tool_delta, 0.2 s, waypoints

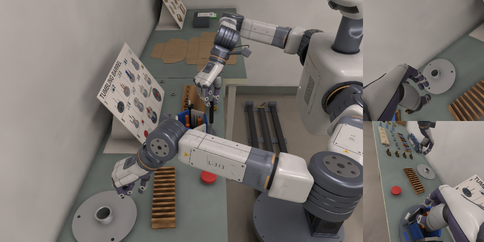R 72 574 791, 7 99 -14, -77 -4 -64, 4, tips 16 33 124, 16 58 125, 7 45 63, -10 43 56, -22 42 51. L -153 596 454, 0 100 0, 100 0 -10, 17, tips 15 -31 124, 24 -62 125, 6 -63 125, -10 -40 66, -21 -39 60. Base. Camera 771, -3 63 77, 100 5 0

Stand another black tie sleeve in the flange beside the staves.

R494499536500500500496t501511497i502489496m500500500r500499500l501499500 L500500500500500500499t500500500i500500500m500501500r500500500l500500499 B500500500
